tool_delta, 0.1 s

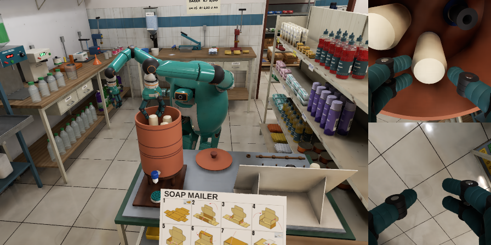R -510 686 1582, 0 100 0, 79 0 -61, 28, tips 0 -23 145, 12 22 146, -12 22 147. L -166 499 1025, -7 99 9, -86 -1 -52, 39, tips 0 29 146, 12 -28 147, -12 -27 147. Base. Camera 1666, -2 47 88, 100 4 0

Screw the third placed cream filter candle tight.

R500500500500500500501t500500500i500500500m500500500 L501499500500499449499t500500500i500500500m500500500 B500500500
